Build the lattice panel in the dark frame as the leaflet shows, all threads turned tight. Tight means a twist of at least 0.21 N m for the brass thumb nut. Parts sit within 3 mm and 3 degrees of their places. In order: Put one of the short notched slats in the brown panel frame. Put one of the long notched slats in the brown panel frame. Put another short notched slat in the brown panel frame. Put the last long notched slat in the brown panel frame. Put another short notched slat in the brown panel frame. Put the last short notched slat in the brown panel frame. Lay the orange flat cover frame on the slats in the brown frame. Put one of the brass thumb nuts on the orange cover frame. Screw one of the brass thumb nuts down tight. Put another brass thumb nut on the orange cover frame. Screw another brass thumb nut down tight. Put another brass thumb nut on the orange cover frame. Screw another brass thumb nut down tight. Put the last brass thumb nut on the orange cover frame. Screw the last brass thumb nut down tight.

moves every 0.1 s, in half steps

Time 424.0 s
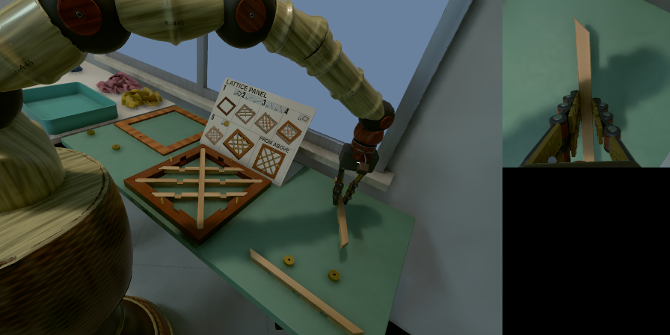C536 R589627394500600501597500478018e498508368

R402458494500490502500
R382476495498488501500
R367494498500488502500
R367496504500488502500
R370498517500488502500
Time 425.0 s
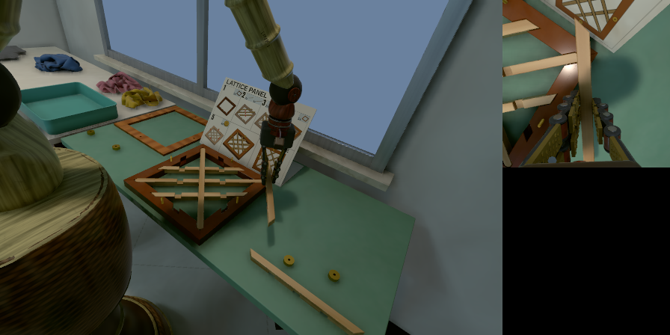C536 R529621405501600500600499498018e466473374

R382498567501486502500
R383498566501486502500
R389506563500488502500
R402518556500490502500
R425532545502492500500
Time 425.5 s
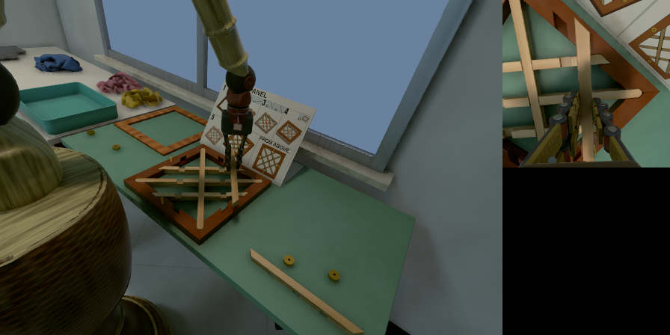C536 R501623421500600499600500509018e452469383

R447542530502494500500
R474542514
R493534504
R500518500
hold
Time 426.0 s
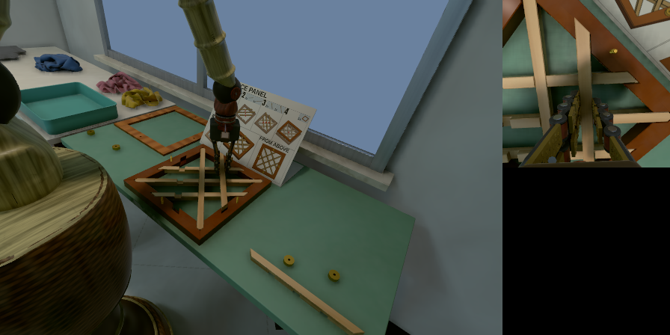C536 R494633426500600500599500512018e453474388

hold
hold
R498500500
R498504500
R498508500
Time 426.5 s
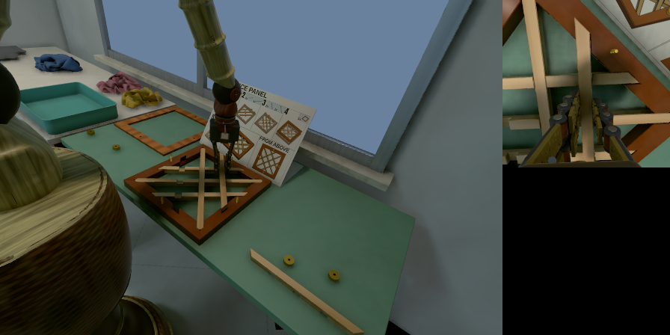C536 R494634426500600500599500512018e453475389

R498508500
R498506500
R498508500502500500500
R499508498
R499508498
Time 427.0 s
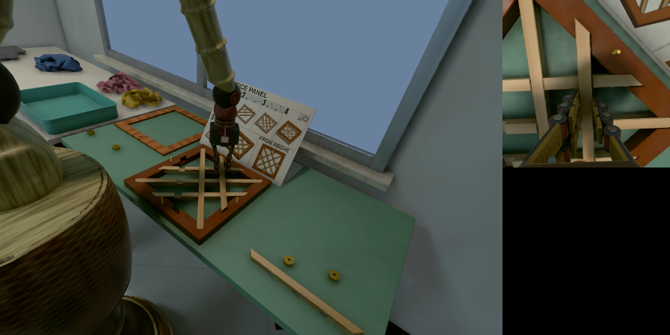C536 R494636426500600500599500512018e454476390

R499508498
R498506500
R498502500
R498500500
R498500500500500500510
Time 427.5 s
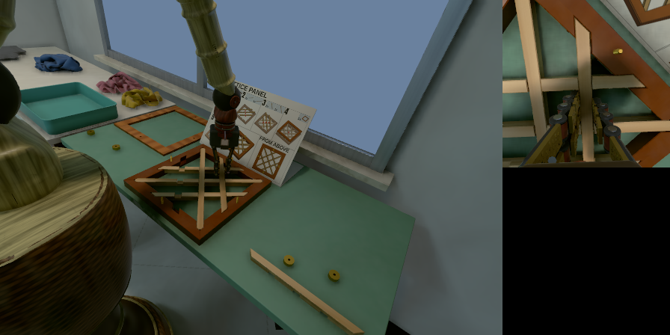C536 R494638426500600500599500512018e455478390

hold
hold
hold
hold
hold
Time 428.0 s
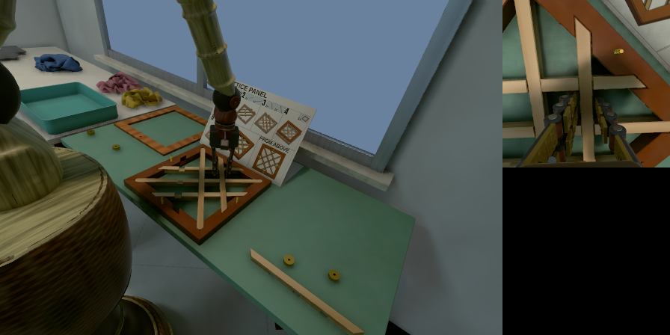C536 R494639426500600500599500512028e455478391

hold
R499496498
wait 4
R500496498
hold
hold
hold
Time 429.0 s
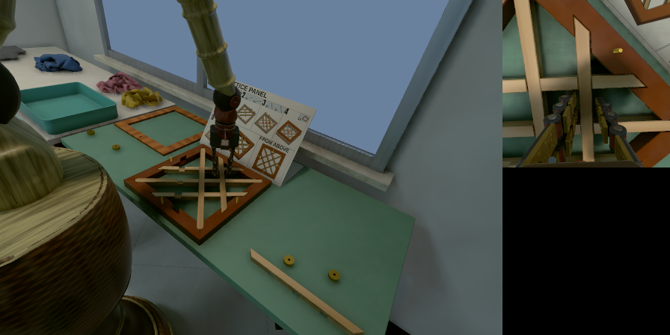C536 R495638426500600500599500512028e455478390

R498486500500500500504
R499470498
R501448496
R503434486500498500500
R512432470500494500500
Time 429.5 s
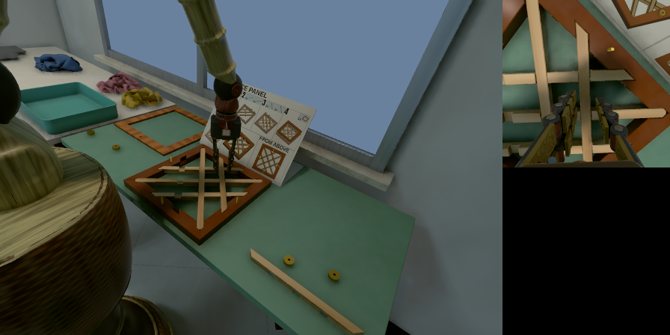C536 R495628424500600500599500513032e452472387

R521442450500488500500
R532464428500484500500
R543482412498480500500
R548496399498478501500
R551498395498476500500
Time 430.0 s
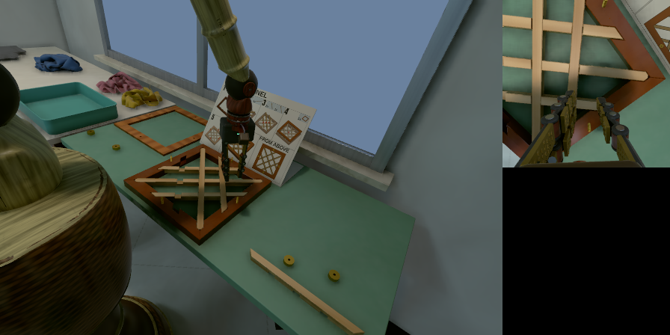C536 R505622404499600501596500529032e453466374

R549498393498476500500
R549498395498474500500
R549500395498474500500
R549500395499476498500
R549500395499476498500
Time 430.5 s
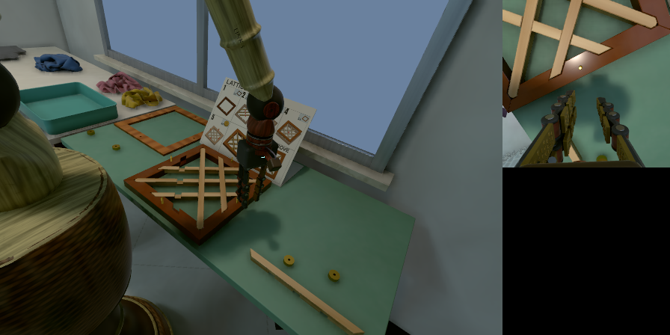C536 R518622377499600501587500549032e460467361

R549498395499476498500
R549498395496476499500
R549498395496476499500
R549500395498476500500
R547500394499476498500
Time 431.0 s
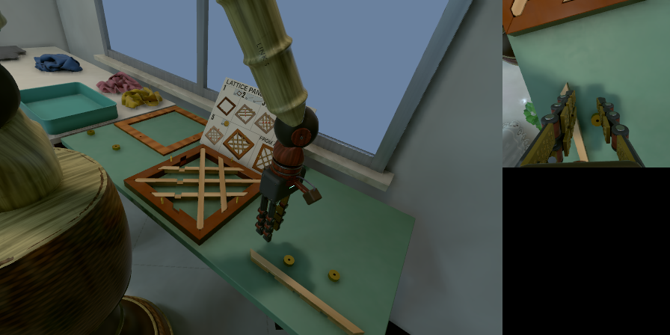C536 R531623351499600501575500566032e467469347

R546504398499476498500
R544508408498478500500
R533520426498482500500
R526528447497488497500
R512530470497492497500
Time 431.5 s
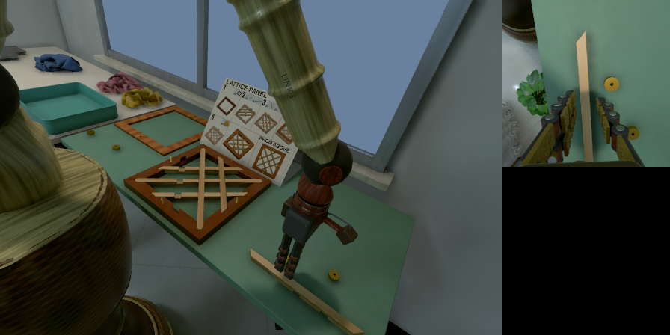C536 R541628332500600500564500577032e474475336

R505524489
R499512498
R496502499500500500500
hold
R498496500
